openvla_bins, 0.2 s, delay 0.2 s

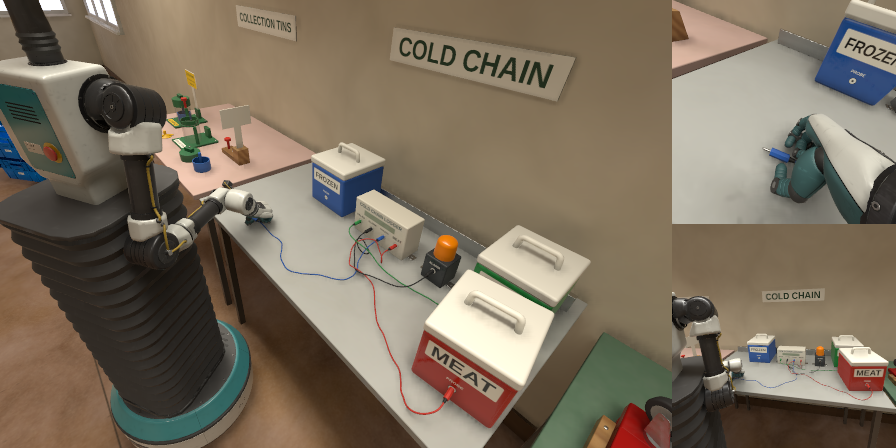R -308 -12 1291, -31 58 76, 69 -41 59, 15, tips 17 26 107, 17 68 108, 6 43 74, -10 40 66, -21 39 59. Base. Camera 771, 4 -80 -60

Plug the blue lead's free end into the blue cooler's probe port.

128 128 128 128 128 128 38 128 129 128 128 128 128 128 128 128 128 128 128 128 128 128 128 128 128
